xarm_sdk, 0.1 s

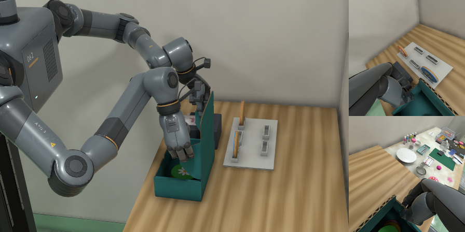R 526 -29 960, 15 39 -91, 20 -91 -36, 2, tips 18 35 124, 24 53 125, 6 53 125, -13 41 62. L 539 195 963, 11 -40 -91, -28 -89 36, 1, tips 18 -37 124, 24 -55 126, 6 -54 124, -13 -41 61. Base. Camera 727 -1244 1781, -16 85 -50, 99 16 -4
right.set_servo_cartesian([526.3, -28.6, 960.0, -158.3, -12.1, 7.3])
right.set_gripper_position(15)
right.move_thumb(17.8, 34.9, 123.7)
right.move_index(24.0, 53.2, 124.9)
right.move_middle(5.6, 52.9, 124.9)
right.move_ring(-13.3, 41.4, 62.0)
left.set_servo_cartesian([539.0, 194.5, 962.9, 158.2, -12.0, -12.5])
left.set_gripper_position(12)
left.move_thumb(18.1, -36.6, 124.1)
left.move_index(24.1, -54.5, 125.5)
left.move_middle(5.6, -54.4, 124.4)
left.move_ring(-13.3, -41.3, 61.5)
base.move(0.0, 0.0, 0.0)

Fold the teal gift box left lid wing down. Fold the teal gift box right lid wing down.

right.set_servo_cartesian([520.9, -17.8, 957.2, -154.5, -14.1, -1.7])
right.set_gripper_position(0)
right.move_thumb(18.7, 38.9, 122.8)
right.move_index(23.9, 49.5, 124.5)
right.move_middle(5.6, 49.6, 123.2)
right.move_ring(-13.3, 41.4, 62.1)
left.set_servo_cartesian([532.8, 184.9, 960.1, 154.4, -13.9, -3.5])
left.set_gripper_position(0)
left.move_thumb(18.0, -41.1, 123.0)
left.move_index(23.9, -50.8, 124.7)
left.move_middle(5.6, -52.8, 124.0)
left.move_ring(-13.3, -41.3, 61.3)
base.move(0.1, 0.0, 0.0)
